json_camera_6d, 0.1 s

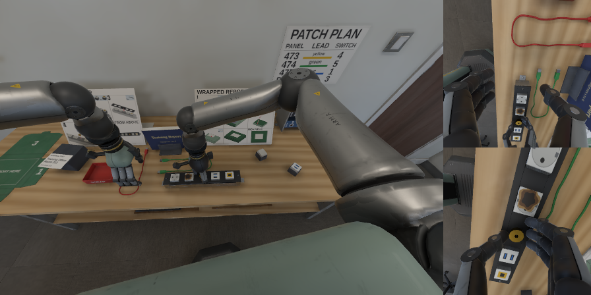R -88 121 653, 0 64 77, -40 -70 59, 30, tips 0 -24 145, 23 22 146, 0 23 146, -23 23 146. L -322 89 557, 0 64 77, -5 -77 64, 80, tips 0 50 145, 23 -48 147, 0 -48 147, -23 -48 147. Base. Head -12 50. Camera 1426, 0 -64 -77
{"right": {"position": [-0.088, 0.121, 0.653], "rotation": [-0.916, 0.308, -0.257, -0.401, -0.701, 0.590], "gripper": 0.030, "thumb": [0.000, -0.024, 0.145], "index": [0.023, 0.022, 0.146], "middle": [0.000, 0.023, 0.146], "ring": [-0.023, 0.023, 0.146]}, "left": {"position": [-0.322, 0.089, 0.557], "rotation": [-0.999, 0.037, -0.029, -0.047, -0.768, 0.639], "gripper": 0.080, "thumb": [0.000, 0.050, 0.145], "index": [0.023, -0.048, 0.147], "middle": [0.000, -0.048, 0.147], "ring": [-0.023, -0.048, 0.147]}, "base": [0.000, 0.000, 0.000], "head": [-0.210, 0.874]}

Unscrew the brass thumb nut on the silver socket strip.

{"right": {"position": [-0.088, 0.121, 0.653], "rotation": [-0.905, 0.324, -0.275, -0.425, -0.699, 0.575], "gripper": 0.029, "thumb": [0.000, -0.024, 0.145], "index": [0.023, 0.022, 0.146], "middle": [0.000, 0.022, 0.146], "ring": [-0.023, 0.022, 0.146]}, "left": {"position": [-0.323, 0.089, 0.557], "rotation": [-0.999, 0.037, -0.029, -0.047, -0.768, 0.639], "gripper": 0.080, "thumb": [0.000, 0.050, 0.145], "index": [0.023, -0.048, 0.147], "middle": [0.000, -0.048, 0.147], "ring": [-0.023, -0.048, 0.147]}, "base": [0.000, 0.000, 0.000], "head": [-0.210, 0.874]}
